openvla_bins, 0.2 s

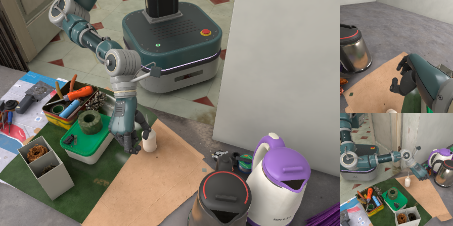R -71 86 757, 39 73 56, -39 68 -62, 13, tips 17 26 106, 17 66 108, 6 43 74, -10 40 67, -22 39 59. Camera 785, -1 -67 -74

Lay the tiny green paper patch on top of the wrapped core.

159 137 131 127 116 116 16 128 130 127 129 125 126 128 128 127 128 128 127 128 128 128
